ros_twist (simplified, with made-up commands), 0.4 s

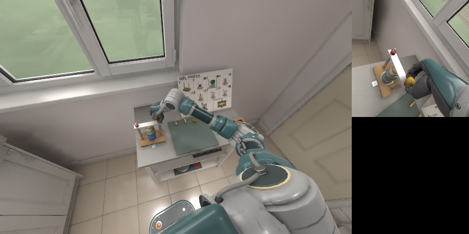R 541 -129 196, -1 2 -100, 90 43 0, 20, tips 11 29 124, 24 62 124, 5 66 125, -10 40 58, -21 41 53. Base. Head -26 51. Camera 120 -36 735, 56 -28 -78, -44 -90 0

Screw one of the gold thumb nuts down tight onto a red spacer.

twist: {linear: {x: -0.002, y: -0.001, z: 0.001}, angular: {x: -0.01, y: 0.01, z: -1.37}}
gripper: {position: 0.004}
thumb: {thumb_x: 0.003, thumb_y: -0.001, thumb_z: -0.001}
index: {index_x: 0.000, index_y: 0.000, index_z: 0.000}
middle: {middle_x: 0.000, middle_y: 0.000, middle_z: 0.000}
ring: {ring_x: -0.002, ring_y: 0.002, ring_z: -0.001}
little: {little_x: -0.001, little_y: 0.002, little_z: -0.003}
cmd_vel: {linear: {x: 0.000, y: 0.000}, angular: {z: 0.000}}
head: {pan: 0.00, tilt: 0.00}
